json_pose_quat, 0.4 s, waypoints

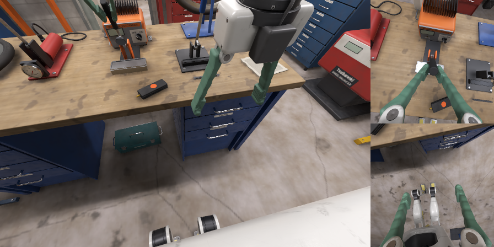R 407 -145 1043, 0 0 -100, 0 -100 0, 124. L 830 120 1081, 55 0 -83, 0 -100 0, 17. Camera 234 -15 1253, 55 -12 -83, -21 -98 0
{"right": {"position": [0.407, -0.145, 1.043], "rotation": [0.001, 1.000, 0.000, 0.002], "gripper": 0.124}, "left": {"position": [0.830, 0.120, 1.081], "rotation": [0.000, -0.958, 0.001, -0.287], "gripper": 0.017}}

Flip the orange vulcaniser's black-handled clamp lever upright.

{"right": {"position": [0.408, -0.145, 1.042], "rotation": [0.000, 1.000, 0.000, 0.002]}, "left": {"position": [0.862, 0.119, 1.093], "rotation": [0.000, -0.952, 0.001, -0.305], "gripper": 0.000}}
